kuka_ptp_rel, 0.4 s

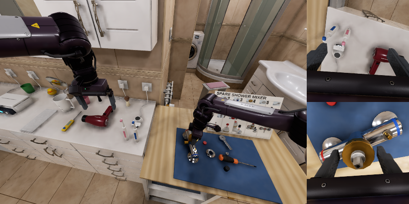R joints 86 44 -107 87 -70 -2 63, 510 -245 111, 0 0 -100, -94 33 0, 68. L joints 144 35 -133 101 -76 39 144, 486 225 401, 0 0 -100, 0 100 0, 110. Torso joints 833. Base. Camera 141 -1 731, 75 0 -66, 0 -100 0

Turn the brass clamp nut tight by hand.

R: PTP_REL {A1 4.55, A2 -1.20, A3 -7.38, A4 1.09, A5 4.31, A6 3.03, A7 -47.59}
L: PTP_REL {A1 -0.18, A2 0.11, A3 -0.02, A4 0.15, A5 0.18, A6 -0.23, A7 0.15}
SET_torso({t1 1.9})
